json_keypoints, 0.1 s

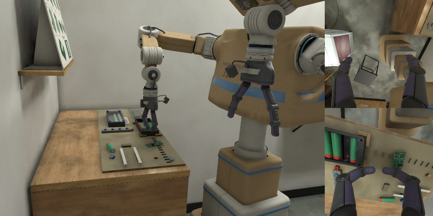R 345 -232 52, 0 0 -100, -2 100 0, 14, tips 0 -16 130, 0 15 130. L 280 256 232, 0 0 -100, 0 -100 0, 126, tips 0 75 146, 0 -74 147. Base. Camera 746 712 413, -42 -87 -25, -90 43 4
{"right": {"points": [344.5, -232.0, 172.4, 345.1, -248.7, 52.3, 344.5, -214.9, 52.4], "thumb": [0.0, -15.9, 129.9], "index": [0.0, 14.5, 130.1]}, "left": {"points": [280.0, 255.6, 352.2, 279.8, 182.5, 232.3, 279.6, 328.6, 232.2], "thumb": [0.0, 74.6, 146.0], "index": [0.0, -74.1, 146.5]}, "base": [0.0, 0.0, 0.000]}

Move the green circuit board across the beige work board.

{"right": {"points": [344.2, -232.3, 172.2, 344.7, -248.9, 52.2, 344.2, -215.2, 52.3], "thumb": [0.0, -15.3, 129.7], "index": [0.0, 14.8, 130.3]}, "left": {"points": [279.8, 255.4, 352.3, 279.6, 182.3, 232.3, 279.5, 328.4, 232.3]}, "base": [5.4, 41.9, 0.003]}
